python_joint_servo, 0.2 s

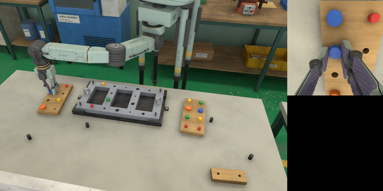R joints -1 101 91 69 79 93 89, 749 -346 43, 0 0 -100, -39 92 0, 22. Torso joints 572. Base. Camera 1337 519 806, -67 -35 -66, -47 88 1
arm.servo_j([-0.023, 1.770, 1.586, 1.196, 1.379, 1.627, 1.560])
arm.gripper.move(0.022)
torso.move(0.572)
base.move(0.000, 0.000, 0.000)

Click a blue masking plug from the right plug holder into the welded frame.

arm.servo_j([-0.023, 1.789, 1.573, 1.188, 1.367, 1.646, 1.564])
arm.gripper.move(0.000)
